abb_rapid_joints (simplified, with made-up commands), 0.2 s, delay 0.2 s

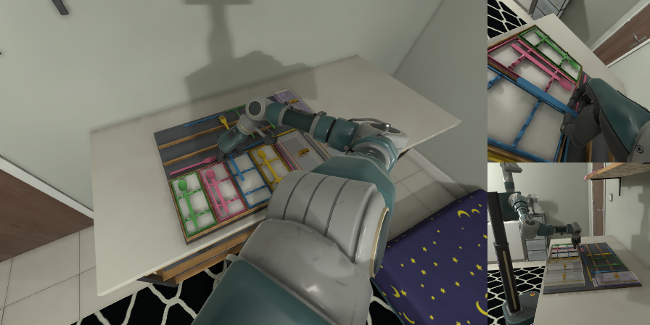R joints -28 62 18 99 100 -62 -71, 377 -391 59, 6 2 -100, 52 85 5, 1, tips 18 34 106, 19 57 108, 7 44 65, -10 43 57, -22 41 52. Torso joints 741. Base. Head -56 55. Camera 92 -66 656, 32 -47 -82, -83 -56 0
MoveAbsJ [-28.0,62.4,18.2,99.3,100.1,-62.2,-70.9], v10, fine, tool0;
g_MoveTo 1.5;
Set_thumb [17.6,34.3,106.0];
Set_index [18.7,57.0,108.0];
Set_middle [6.6,44.4,64.5];
Set_ring [-10.0,42.5,57.0];
Set_little [-21.5,40.7,52.3];
Set_torso [740.7];
Set_base [0.0,0.0,0.0];
Set_head [-55.7,55.0];

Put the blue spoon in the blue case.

MoveAbsJ [-43.0,54.0,29.7,108.1,95.6,-61.8,-72.1], v300, fine, tool0;
g_MoveTo 0.0;
Set_thumb [18.5,36.9,104.1];
Set_index [18.7,53.5,106.3];
Set_ring [-10.1,42.8,56.9];
Set_little [-21.0,40.3,52.9];
Set_head [-55.6,55.0];
